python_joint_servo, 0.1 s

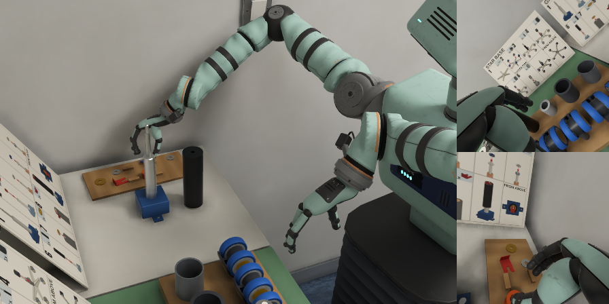R joints 37 109 -58 100 69 -29 102, 478 -575 88, 28 24 -93, 64 -77 0, 36, tips 13 15 105, 17 63 105, 4 64 105. L joints 133 50 -92 128 110 -92 136, 405 20 255, 0 0 -100, -100 0 0, 81, tips 13 10 103, 18 -89 104, 3 -89 105. Torso joints 205. Base. Camera 877 517 873, -42 -71 -56, -87 50 3
right.servo_j([0.639, 1.900, -1.015, 1.738, 1.196, -0.500, 1.782])
right.gripper.move(0.036)
right.move_thumb(0.013, 0.015, 0.105)
right.move_index(0.017, 0.063, 0.105)
right.move_middle(0.004, 0.064, 0.105)
left.servo_j([2.313, 0.866, -1.603, 2.230, 1.914, -1.614, 2.374])
left.gripper.move(0.081)
left.move_thumb(0.013, 0.010, 0.103)
left.move_index(0.018, -0.089, 0.104)
left.move_middle(0.003, -0.089, 0.105)
torso.move(0.205)
base.move(0.000, 0.000, 0.000)

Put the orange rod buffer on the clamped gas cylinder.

right.servo_j([0.618, 1.876, -1.014, 1.745, 1.069, -0.511, 1.930])
right.move_thumb(0.013, 0.014, 0.105)
right.move_middle(0.004, 0.063, 0.106)
left.servo_j([2.313, 0.866, -1.603, 2.231, 1.914, -1.614, 2.374])
